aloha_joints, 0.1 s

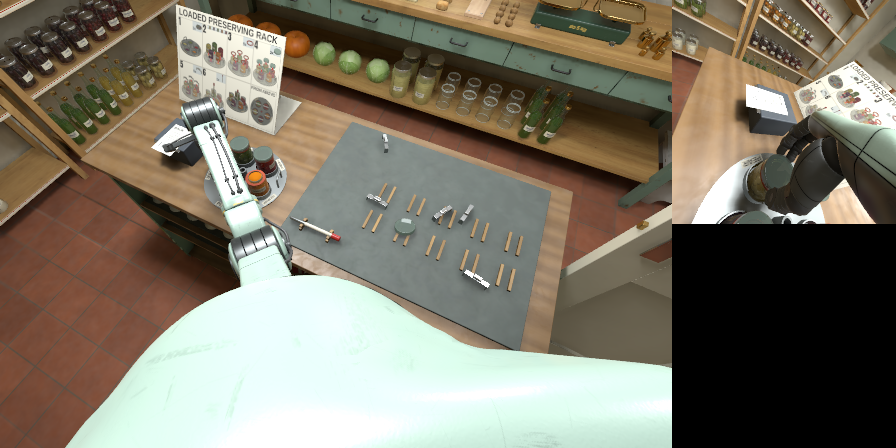R joints -10 39 69 1 -71 -2, 807 145 92, -1 -1 -100, 98 19 -1, 53, tips 19 16 149, 31 88 151, 8 88 150, -13 51 67. Torso joints 653. Head -17 60. Camera 93 -19 796, 48 -14 -87, -29 -96 0
[-0.169, 0.681, 1.197, 0.009, -1.246, -0.027, 0.46, 0.019, 0.016, 0.149, 0.031, 0.088, 0.151, 0.008, 0.088, 0.150, -0.013, 0.051, 0.067, 0.653, -0.289, 1.050]

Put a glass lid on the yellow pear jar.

[-0.169, 0.681, 1.195, 0.009, -1.246, -0.027, 0.49, 0.019, 0.013, 0.149, 0.031, 0.090, 0.150, 0.008, 0.091, 0.150, -0.013, 0.050, 0.067, 0.653, -0.289, 1.050]
